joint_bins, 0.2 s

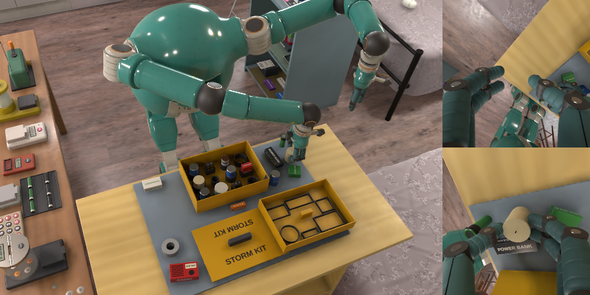R joints 131 -8 -94 40 120 -80 80, 411 256 757, -20 4 -98, 96 -17 -21, 30, tips 0 -24 145, 12 23 147, -12 23 147. L joints 112 115 -71 109 -71 95 -28, 414 458 929, 0 0 -100, 64 -77 0, 32, tips 0 25 146, 12 -24 147, -12 -24 147. Torso joints 334. Base. Camera 1184 -361 1893, -59 26 -76, 37 93 3

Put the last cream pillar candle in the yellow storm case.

129 129 128 131 128 129 131 30 128 128 128 128 127 128 128 126 128 128 128 128 128 128 128 128 65 128 128 128 128 128 128 128 128 128 128 128 128 128
